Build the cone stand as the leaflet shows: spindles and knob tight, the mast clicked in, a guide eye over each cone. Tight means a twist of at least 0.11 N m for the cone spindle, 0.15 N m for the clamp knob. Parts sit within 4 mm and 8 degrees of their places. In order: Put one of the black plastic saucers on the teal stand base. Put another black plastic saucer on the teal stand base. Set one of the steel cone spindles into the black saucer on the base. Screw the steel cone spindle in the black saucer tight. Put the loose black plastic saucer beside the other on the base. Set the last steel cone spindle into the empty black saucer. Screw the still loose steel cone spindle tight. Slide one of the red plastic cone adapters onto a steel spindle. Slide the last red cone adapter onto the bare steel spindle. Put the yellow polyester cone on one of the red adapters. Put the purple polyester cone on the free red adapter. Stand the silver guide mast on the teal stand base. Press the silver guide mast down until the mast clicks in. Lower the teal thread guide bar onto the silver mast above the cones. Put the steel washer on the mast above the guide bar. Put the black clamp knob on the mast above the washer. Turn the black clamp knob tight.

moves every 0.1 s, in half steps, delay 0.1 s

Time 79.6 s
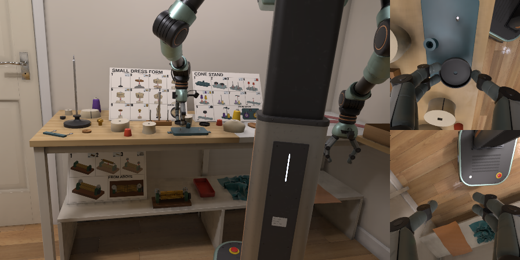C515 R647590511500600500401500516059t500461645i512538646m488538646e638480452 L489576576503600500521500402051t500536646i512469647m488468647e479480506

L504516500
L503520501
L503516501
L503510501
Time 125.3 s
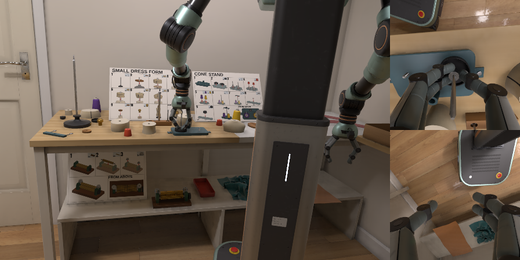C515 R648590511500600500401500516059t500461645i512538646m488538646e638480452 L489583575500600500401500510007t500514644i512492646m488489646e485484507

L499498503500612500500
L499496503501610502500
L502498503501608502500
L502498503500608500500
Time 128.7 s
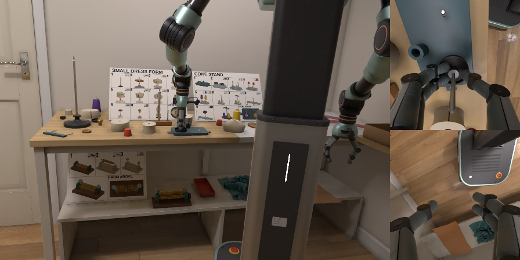C515 R647590511500600500401500516059t500461645i512538646m488538646e638480452 L489582575500600500523500403019t500519645i512483646m488483647e485484507

L503498501500392500500
L504498502500390500500
L502500503500390500500
L501500502500390500500
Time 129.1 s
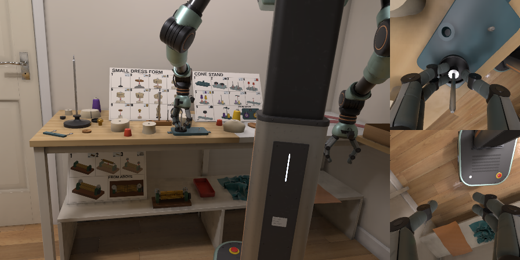C515 R647590511500600500401500516059t500461645i512538646m488538646e638480452 L489582575500600500587500451019t500519645i512483646m488483647e485484507

L501498502500388500500i500499500
L501498502500388500500t500497499i500502500m500503499
L499498503500388500500t500498500i500501500m500501500
L499502503500392500500t500496499i500502500m500503499
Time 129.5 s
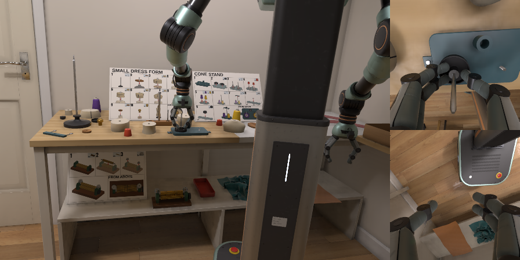C515 R647590511500600500401500516059t500461645i512538646m488538646e638480452 L489582576500600499595500531016t500517645i512483646m488484646e485484508

L499504503500390500500t500493498i500505499m500505499
L500504500500390500500t500501500i500500501m500499500
L500500500501400502500t500502501i500502501m500499501
L499498498500434500500i500503501
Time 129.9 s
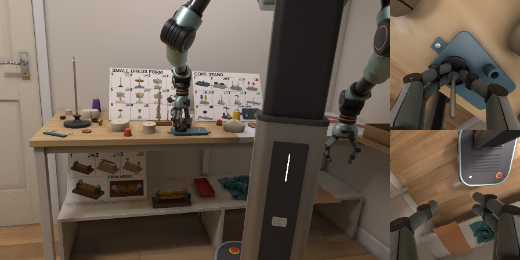C515 R648590511500600500401500516059t500461645i512538646m488538646e638480452 L489583576500600500544500590014t500516645i512485647m488485646e485484508

L502498499500476500500i500505500
Li500506500
Li500506500
Lt500496499i500503499m500503499
Lt500492497i500505497m500506498
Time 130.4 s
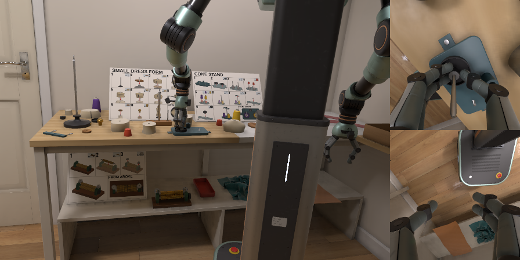C515 R647590511500600500401500516059t500461645i512538646m488538646e638480452 L489583576500600500534500594013t500517645i512490648m488485647e485484508

Lt500488496i500509496m500510497
L501500502500508500500t500493497i500506497m500506498
L502498499500546500500t500494498
L503498498500586500500
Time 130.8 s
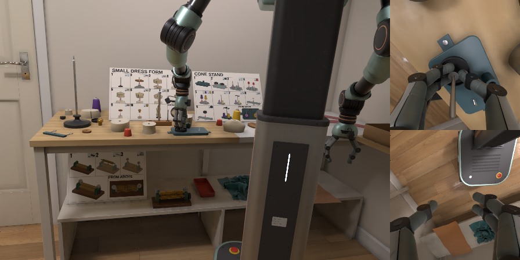C515 R647590511500600500401500516059t500461645i512538646m488538646e638480452 L489583576500600500547500588008t500514645i512491646m488487646e485484508

L503498498500606500500
L503498498500610500500
L502498496500610500500t500493497i500506498m500506498
L502498496500610500500t500492496i500507497m500507497
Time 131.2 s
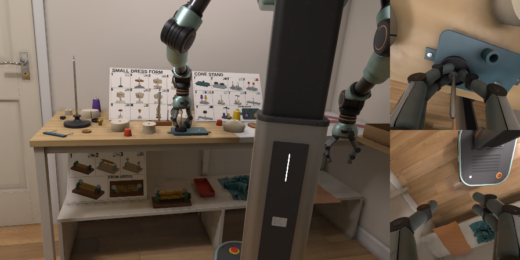C515 R647590511500600500401500516059t500461645i512538646m488538646e638480452 L490583576500600500596500528008t500514645i512491646m488487646e486484508

L502498496500612500500t500491496
L500498496500610500500m500508497
L500498496500612500500
L500498496501612502500
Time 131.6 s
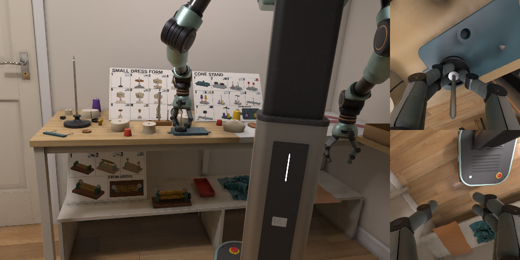C515 R648590511500600500401500516059t500461645i512538646m488538646e638480452 L490584575500600499585500448007t500513644i512491646m488488646e486484507

L498498497501612502500
L498498497500608500500
L496498498500610500500
L496498498500610500500
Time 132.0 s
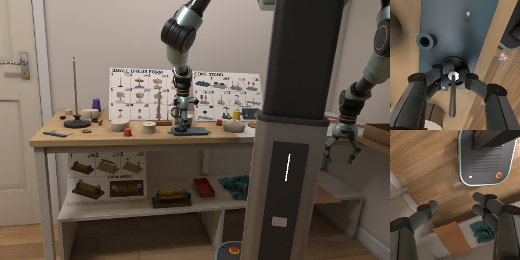C515 R648590511500600500401500516059t500461645i512538646m488538646e638480452 L489584575500600500519500402007t500513644i512491646m488488646e486484507

L497498499500610500500
L497498499500608500500
L496498500500608500500
L497498502500610500500
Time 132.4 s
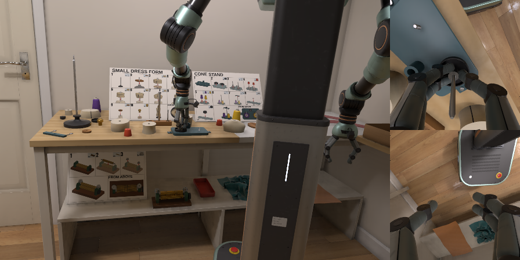C515 R648590511500600500401500516059t500461645i512538646m488538646e638480452 L489584575500600500440500420007t500513644i512491646m488487646e485484507

L497498502500608500500
L497498502501610502500
L499498503501612502500
L499498503500610500500
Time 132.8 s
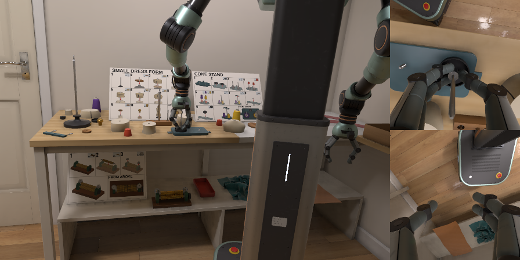C515 R648590511500600500401500516059t500461645i512538646m488538646e638480452 L489584575500600500401500489007t500513644i512491646m488487646e485484507

L499498503500612500500
L499498503500610500500
L502498503500608500500
L502498503500610500500
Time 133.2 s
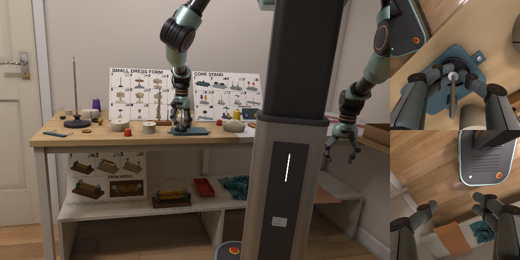C515 R648590511500600500401500516059t500461645i512538646m488538646e638480452 L488584576500600500425500566007t500513644i512491646m488487646e485484508

L503498501500610500500
L503498501500602500500
L503498501500564500500
L502498499500524500500
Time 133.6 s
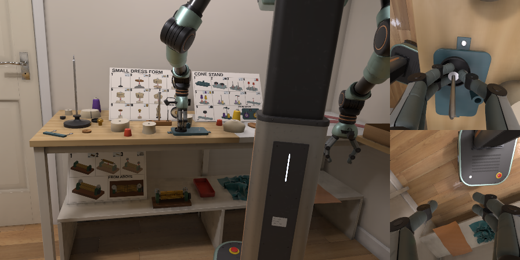C515 R647590511500600500401500516059t500461645i512538646m488538646e638480452 L489584576500600500484500599007t500513644i512491646m488487646e485484508

Lt500495499i500504499m500506498
hold
Lt500496499i500503499m500505499
Lt500498499i500501499m500502499
Lt500500499i500499500m500499500
Lt500502500i500498500m500498500
Lt500503500i500497500m500497500
hold
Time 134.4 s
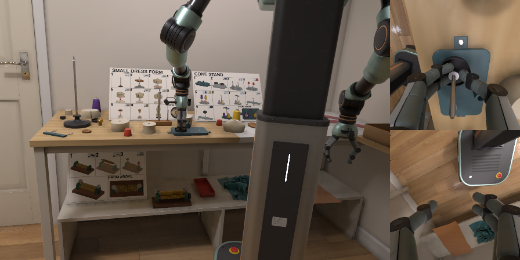C515 R647590511500600500401500516059t500461645i512538646m488538646e638480452 L489584576501600500486500599011t500515645i512489647m488485646e485484508

hold
Lt500499500
L501498502500492500500
L500494500500456500500t500499500i500496500
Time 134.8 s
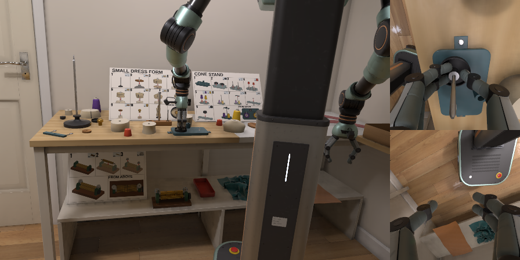C515 R647590511500600500401500516059t500461645i512538646m488538646e638480452 L489584576501600500484500599014t500516645i512487647m488484646e485484508

L499492498500416500500t500501500
L499494498500398500500t500501500i500496500
L500496500501392502500t500502500i500498500m500499500
L500498500501392502500
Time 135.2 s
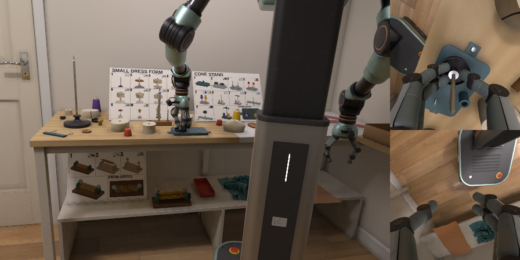C515 R647590511500600500401500516059t500461645i512538646m488538646e638480452 L488583576500600500423500564017t500517645i512483647m488484646e484484507

L501498497500396500500
L501498497500394500500
L501500497500392500500
L501500497500392500500
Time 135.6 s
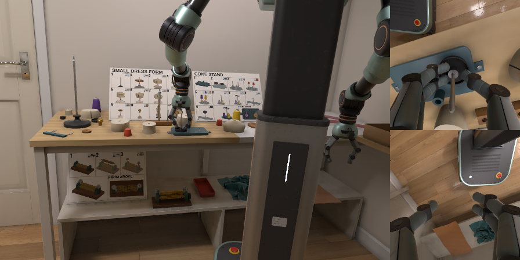C515 R647590511500600500401500516059t500461645i512538646m488538646e638480452 L488583575500600500401500489018t500518645i512483647m488483646e484483507

L502498496500394500500
L503498498500396500500
L502500499500394500500
L502498499500394500500
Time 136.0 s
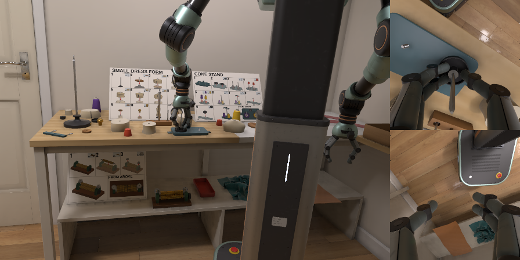C515 R647590511500600500401500516059t500461645i512538646m488538646e638480452 L489583575499600500439500421018t500518645i512483647m488483646e485484507

L504498500500394500500t500501500
L504498500500394500500t500498499i500503499m500502499
L503500501500394500500t500499500i500501500m500501500
L503502501500394500500t500497499i500503499m500502499
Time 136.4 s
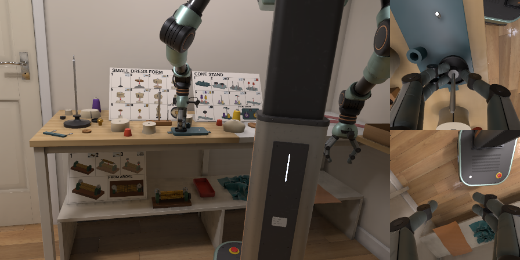C515 R647590511500600500401500516059t500461645i512538646m488538646e638480452 L489583575500600500513500401017t500517645i512484646m488484646e485484507

L503506501500394500500t500494498i500505498m500505499
L503504501500394500500t500491497i500508498m500507498
L501500502500402500500t500500502i500501501m500501501
L501498502501440502500t500504502i500497501m500497501
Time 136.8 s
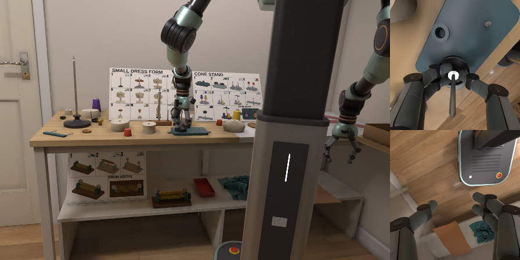C515 R648590511500600500401500516059t500461645i512538646m488538646e638480452 L490584575500600499580499439010t500514644i512488646m488487645e486484507

L500498500501478502500t500499500i500499500m500500501
Lt500494497i500504498m500504498
Lt500489496i500509497m500509497
Li500508498
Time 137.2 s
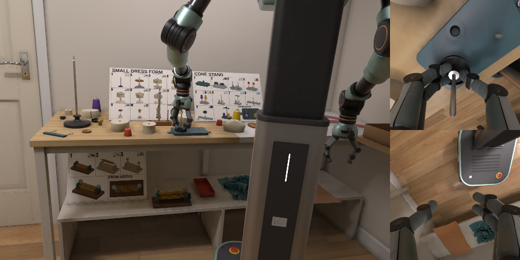C515 R647590511500600500401500516059t500461645i512538646m488538646e638480452 L489584575500600500585500447009t500514644i512488645m488489645e486484507

Lt500495498i500504499m500503499
Lm500502500
hold
L501498502500508500500t500492497i500506498m500504499
L500498500500544500500t500486494i500511496m500510496
L502498499500582500500t500480490i500515493m500514494
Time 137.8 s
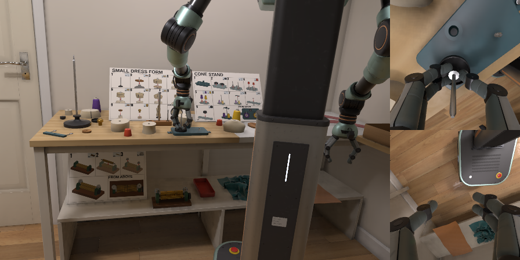C515 R647590511500600500401500516059t500461645i512538646m488538646e638480452 L489584575500600500577500436008t500513644i512488646m488489645e486484507

L499498498500602500500
L499498498500604500500t500479489i500517492m500515493
L500498500500608500500
L500496500500604500500t500477487i500519491m500517492
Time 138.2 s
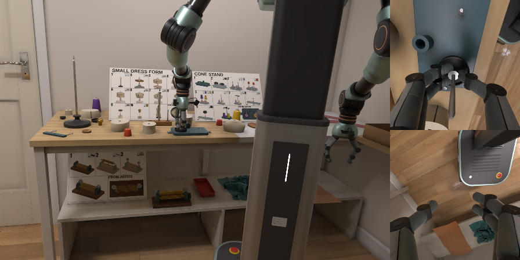C515 R647590511500600500401500516059t500461645i512538646m488538646e638480452 L489584575499600500509500400005t500512644i512489645m488490645e486484507

L498496501500604500500t500474485i500521490m500519491
L498496501500606500500t500477487i500519491m500517492
L500496500500606500500t500475485i500521490m500518491
L500496500500602500500t500473484i500522489m500519490
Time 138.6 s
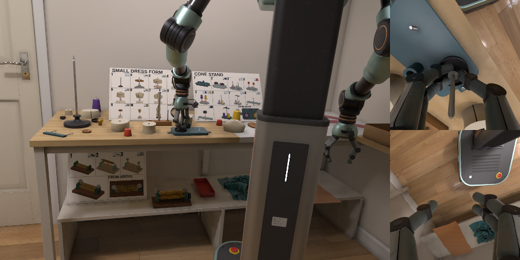C515 R647590511500600500401500516059t500461645i512538646m488538646e638480452 L489584575500600501435500424005t500512644i512489645m488491645e485484507

L500496500498588501500
L502496499498572501500t500476486i500521490m500518491
L502496499500566500500t500479488i500519491m500515493
L502496499500564500500t500480490i500517493m500514494
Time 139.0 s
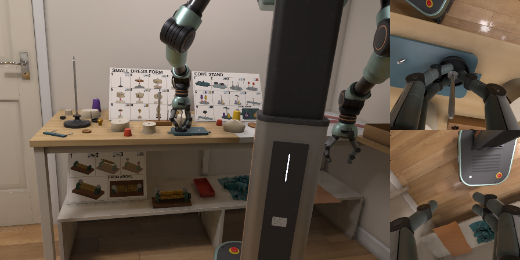C515 R647590511500600500401500516059t500461645i512538646m488538646e638480452 L488584575500600500404500473005t500511644i512489645m488491645e485484507

L502496499500564500500t500481491i500516493m500513495
L502496499500564500500t500480490i500517492m500514494
L502496499501566502500t500477487i500520490m500516492
L502496499501562502500t500474485i500522489m500518491
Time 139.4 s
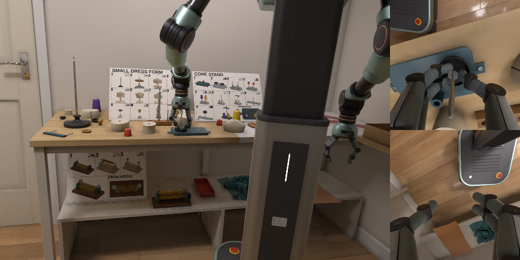C515 R647590511500600500401500516059t500461645i512538646m488538646e638480452 L488584576500600501402500521005t500512644i512489646m488491645e485484508

L501496497500538500500t500473484i500523488m500520490
L501496497498514501500i500524488
Lm500518491
hold
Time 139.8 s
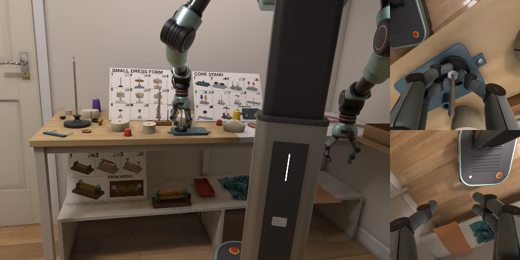C515 R647590511500600500401500516059t500461645i512538646m488538646e638480452 L489584576500600500407500538004t500512644i512489646m488493645e485484508

L500496496500504500500
L500496496500526500500
L501496497500546500500
L500496496501534502500
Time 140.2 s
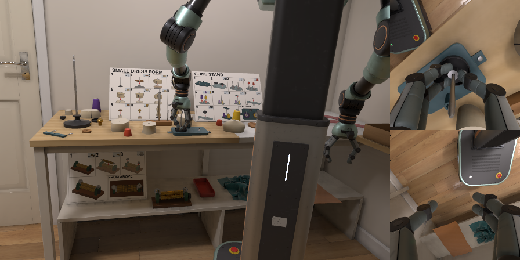C515 R647590511500600500401500516059t500461645i512538646m488538646e638480452 L489584576501600500415501553004t500512644i512488646m488494644e485484508

L500496496501514502500i500526487m500514493
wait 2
Lt500485493i500514494m500507497
Lt500501500i500501500m500501500
Lt500502500i500499500m500499500
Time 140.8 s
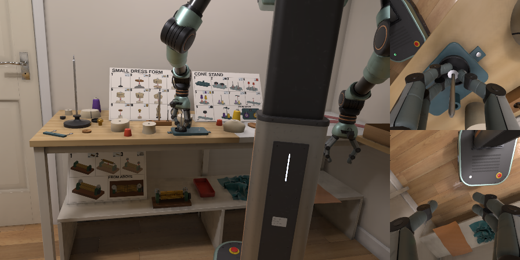C515 R647590511500600500401500516059t500461645i512538646m488538646e638480452 L489584576500600500419500558005t500512644i512487646m488494645e485484508

Lt500502500i500498500m500498500
L497498495t500502499i500497499m500497499
Lt500503499i500497499m500496499
Li500497500
Lt500501500
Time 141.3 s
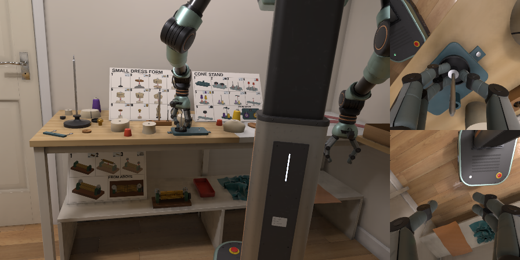C515 R648590511500600500401500516059t500461645i512538646m488538646e638480452 L489584576500600501419500559013t500516644i512483646m488490645e485484508

Lt500499500i500500501
hold
Li500501500
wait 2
L499494498
L499488498
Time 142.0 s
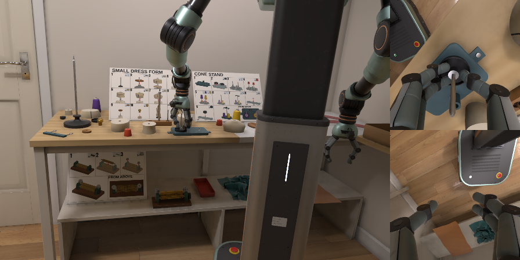C515 R648590511500600500401500516059t500461645i512538646m488538646e638480452 L489583576500600501419500559013t500516644i512483646m488488644e485484508

L499476498
L499462498m500502499
L500442500t500501501i500499500m500500499
L500424500t500506501i500495500m500492501
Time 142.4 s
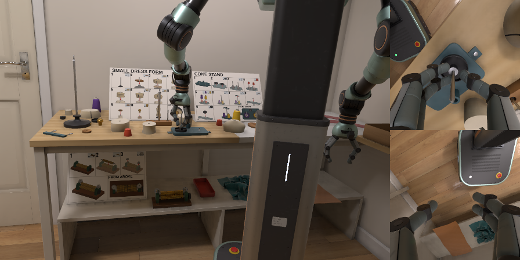C515 R647590511500600500401500516059t500461645i512538646m488538646e638480452 L488577575500600501419500558013t500516644i512483646m488489644e480480506

L497408502t500514501i500487500m500482502
L489410509t500522501i500479500m500475502
L465428530t500525500i500476500m500473501
L441454548t500518500i500482500
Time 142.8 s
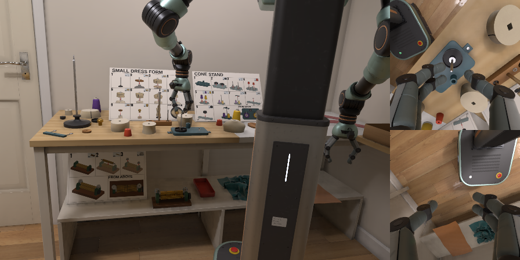C515 R647590511500600500401500516059t500461645i512538646m488538646e638480452 L486559577500600501419499558046t500532645i512469647m488470646e464466509

L434470552m500489500
L441478545t500504500
L460484533
L474486522
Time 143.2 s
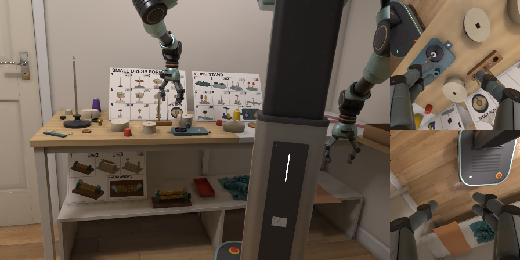C515 R647590511500600500401500516059t500461645i512538646m488538646e638480452 L473553588500600500419500558074t500546645i512455647m488456646e459460518

L488492508m500499500
hold
hold
E502500
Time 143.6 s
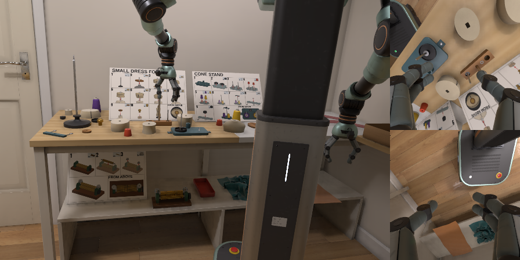C515 R647590511500600500401500516059t500461645i512538646m488538646e638480452 L470552590500600500419500558074t500546645i512455647m488455646e459459519

E516497
E542492
E575485
E607479
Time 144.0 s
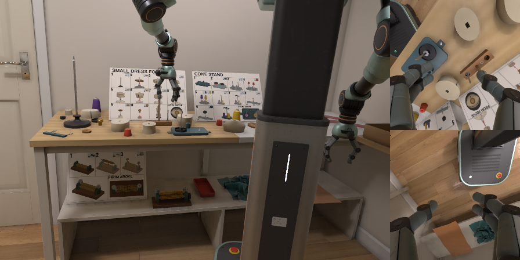C515 R647590511500600500401500516059t500461645i512538646m488538646e638480452 L470552590500600500419500558074t500546645i512455647m488455646e459459519

E630474
E644472
E648471
E639473
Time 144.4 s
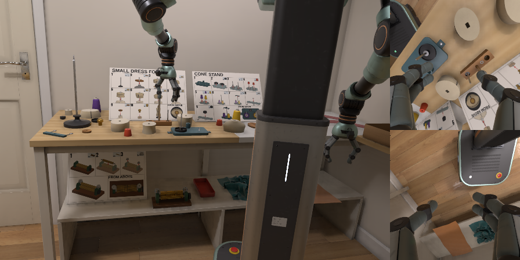C515 R647590511500600500401500516059t500461645i512538646m488538646e638480452 L470552590500600500419500558074t500546645i512455647m488455646e459459519

E619477
E588483
E553489
hold
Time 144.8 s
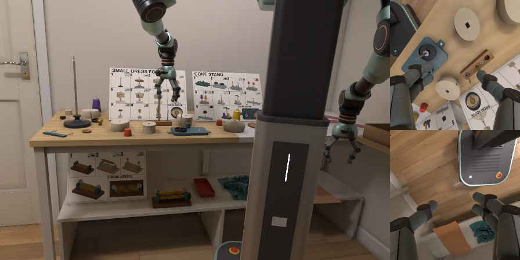C515 R647590511500600500401500516059t500461645i512538646m488538646e638480452 L470552590500600500419500558074t500546645i512455647m488455646e459459519

hold
hold
hold
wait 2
L504494498499490502500
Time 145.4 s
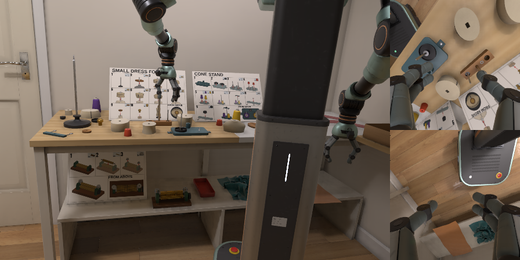C515 R647590511500600500401500516059t500461645i512538646m488538646e638480452 L470552590500600500419500558074t500546645i512455647m488455646e459459519

L504492498499476502500
L505486496499458504500
L508480496500440507500
L509476494501424508500
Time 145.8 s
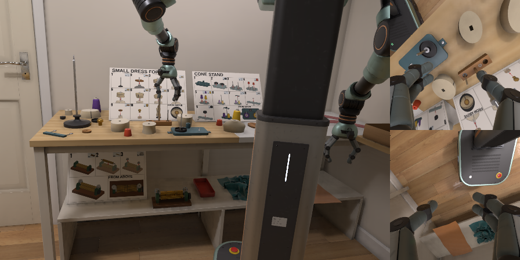C515 R647590511500600500401500516059t500461645i512538646m488538646e638480452 L471550589498600500407498537074t500546645i512455647m488455646e458458519

L510474493503412510500
L510472493505408511500
L510472493506408512500
L510472493507408510500
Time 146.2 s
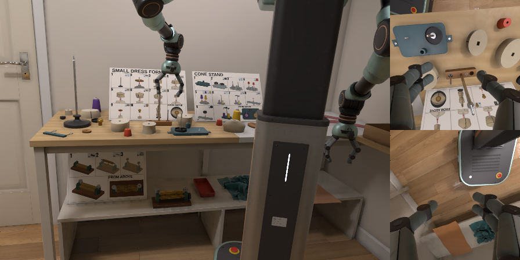C515 R647590511500600500401500516059t500461645i512538646m488538646e638480452 L473544588491600499404491473075t500546645i512455647m488455646e456454519

L510472493509408511500
L510474493509408511500
L509474494512408511500
L509472494515406513500
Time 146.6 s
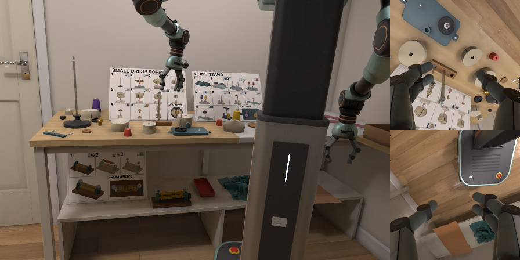C515 R647590511500600500401500516059t500461645i512538646m488538646e638480452 L474539586484599497444488418075t500546645i512455647m488455646e455452520

L510472493517410515500
L512474494515420513500
L509478494513432509500
L505486496510452507500
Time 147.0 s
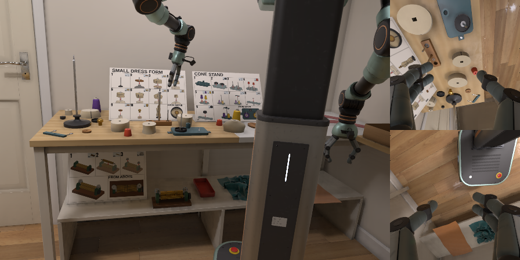C515 R647590511500600500401500516059t500461645i512538646m488538646e638480452 L476533585477597495505496400075t500546645i512455647m488455646e455453521

L504490498506470505500
L504494498503484502500
L501496498
hold
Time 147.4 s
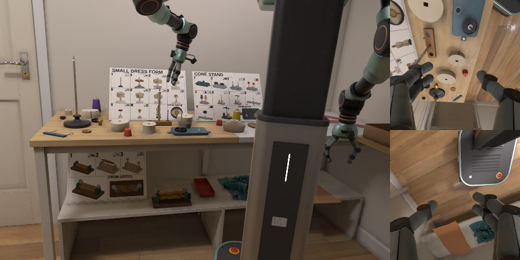C515 R647590511500600500401500516059t500461645i512538646m488538646e638480452 L476532585475597494525501403075t500546645i512455647m488455646e455453521

hold
B500503500
B500511500
B500522501
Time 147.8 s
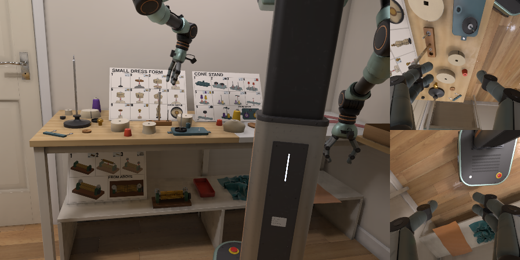C515 R646591511499600500401499516059t500461645i512538646m488538646e637480452 L475531585474597494525501403075t500546645i512455647m488455646e453453521

B500534502
L489504502501500498500 B501545502
B501553502
B501559503
